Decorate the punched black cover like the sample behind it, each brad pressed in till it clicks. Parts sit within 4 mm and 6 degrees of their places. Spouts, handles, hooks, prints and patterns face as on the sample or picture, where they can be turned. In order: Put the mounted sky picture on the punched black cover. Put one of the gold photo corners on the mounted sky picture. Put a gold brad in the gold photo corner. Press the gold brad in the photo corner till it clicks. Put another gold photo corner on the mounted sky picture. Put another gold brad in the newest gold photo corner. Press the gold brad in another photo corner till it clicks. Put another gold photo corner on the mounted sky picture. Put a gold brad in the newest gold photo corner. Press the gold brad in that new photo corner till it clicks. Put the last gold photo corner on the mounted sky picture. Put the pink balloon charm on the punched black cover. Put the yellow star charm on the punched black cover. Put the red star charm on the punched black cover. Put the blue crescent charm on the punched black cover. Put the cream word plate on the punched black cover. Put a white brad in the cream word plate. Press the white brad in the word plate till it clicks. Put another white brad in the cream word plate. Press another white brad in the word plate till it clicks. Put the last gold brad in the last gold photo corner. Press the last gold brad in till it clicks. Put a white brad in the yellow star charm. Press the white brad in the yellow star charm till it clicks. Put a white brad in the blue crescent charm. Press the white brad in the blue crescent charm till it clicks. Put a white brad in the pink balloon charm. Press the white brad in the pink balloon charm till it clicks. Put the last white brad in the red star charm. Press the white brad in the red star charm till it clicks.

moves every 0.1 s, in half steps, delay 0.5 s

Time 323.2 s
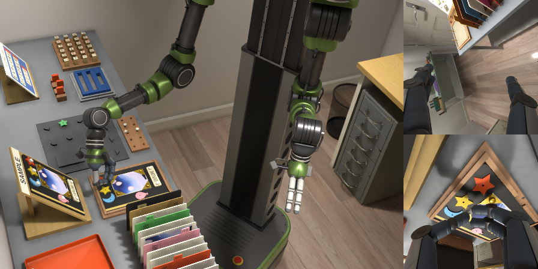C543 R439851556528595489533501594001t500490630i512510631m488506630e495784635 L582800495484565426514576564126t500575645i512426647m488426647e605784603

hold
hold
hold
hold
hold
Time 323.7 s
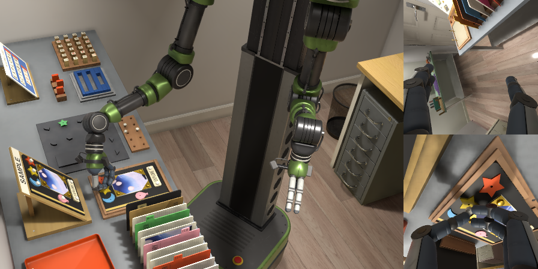C543 R438853555528595488533502594001t500490630i512510631m488506630e493783633 L582800495484565426514576564126t500575645i512426647m488426647e605784603

hold
R501498502
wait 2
R500498500
R498500501
R497502499
hold
R502506499
R504508500
R506508504
R503504507
R502502510
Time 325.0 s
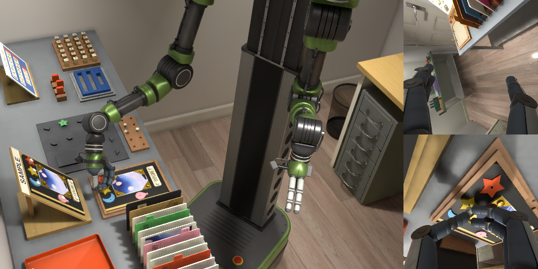C543 R438853555528595488533502594001t500490630i512510631m488506630e493783632 L582800495484565426514576564126t500575645i512426647m488426647e605784603

R502498508
R501498506
R502498504
R501500502
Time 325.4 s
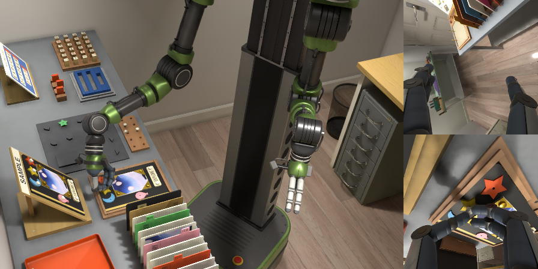C543 R438855554528595488533502594001t500490630i512510631m488506630e493783632 L582800495484565426514576564126t500575645i512426647m488426647e605784603

R501502502
R501504502
R501504502
R501504502
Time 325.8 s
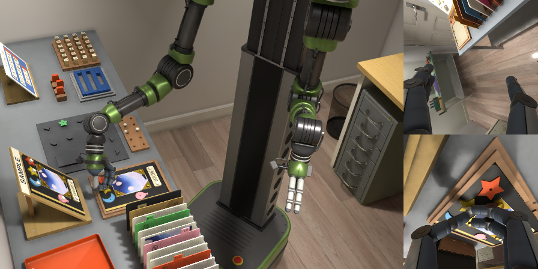C543 R439855555528595488533502594001t500490630i512510631m488506630e493783633 L582800495484565426514576564126t500575645i512426647m488426647e605784603

hold
hold
hold
Ri500497498
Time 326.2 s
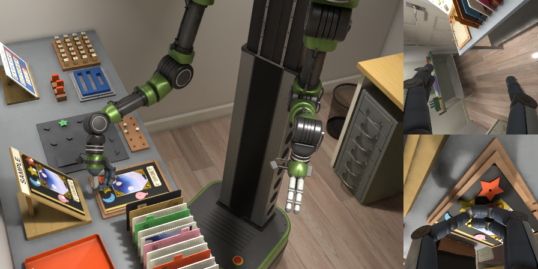C543 R438855556528595488533502594001t500490630i512510631m488506630e493783633 L582800495484565426514576564126t500575645i512426647m488426647e605784603

Rt500501500i500499500
Rt500499500i500501500m500501500
Rt500497500i500502500m500503500
Rt500496500i500504500m500504500
